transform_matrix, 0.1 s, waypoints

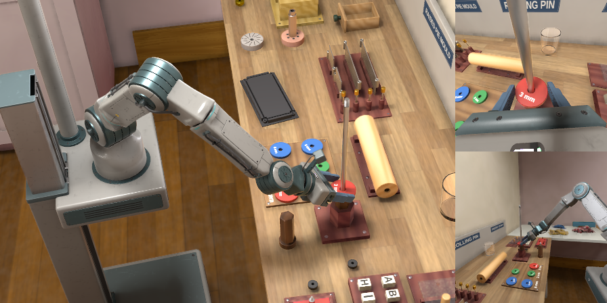R 603 -310 140, 80 18 -57, 22 -98 0, 65. Base. Camera 189 -1505 1520, 8 71 -70, 98 -19 -8
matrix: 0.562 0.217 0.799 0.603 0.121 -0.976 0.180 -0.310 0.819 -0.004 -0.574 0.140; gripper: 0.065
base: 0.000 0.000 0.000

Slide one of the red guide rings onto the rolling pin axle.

matrix: 0.566 0.216 0.796 0.603 0.123 -0.976 0.177 -0.310 0.815 -0.002 -0.579 0.137; gripper: 0.079
